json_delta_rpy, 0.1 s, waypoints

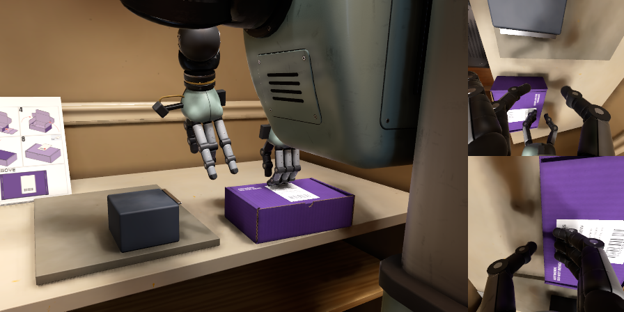R 480 -116 96, 21 2 -98, -98 -6 -21, 28, tips 0 -24 145, 23 20 146, 0 21 146, -23 21 146. L 445 86 171, 28 -12 -95, 96 11 27, 50, tips 0 34 145, 23 -103 129, 0 -33 147, -23 -101 131. Base. Camera -266 335 321, 89 -41 -20, -41 -91 2

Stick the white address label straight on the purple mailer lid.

{"right": {"position": {"x": -5.2, "y": -3.8, "z": 3.3}, "rotation": {"roll": 0.0, "pitch": 0.8, "yaw": -0.3}, "grip": 0.32, "thumb": {"thumb_x": 0.0, "thumb_y": -3.0, "thumb_z": 0.5}, "index": {"index_x": 0.0, "index_y": 15.0, "index_z": 2.5}, "middle": {"middle_x": 0.0, "middle_y": 12.0, "middle_z": 2.6}, "ring": {"ring_x": 0.0, "ring_y": 12.0, "ring_z": 2.6}}, "left": {"position": {"x": 0.3, "y": -0.1, "z": -0.1}, "grip": 0.40, "thumb": {"thumb_x": 0.0, "thumb_y": 0.3, "thumb_z": 0.0}, "index": {"index_x": 0.0, "index_y": 0.8, "index_z": 0.2}, "middle": {"middle_x": 0.0, "middle_y": -0.1, "middle_z": 0.2}, "ring": {"ring_x": 0.0, "ring_y": -2.8, "ring_z": -2.7}}, "base": {"forward": 0.6, "left": 0.1, "turn_left": 0.0}}
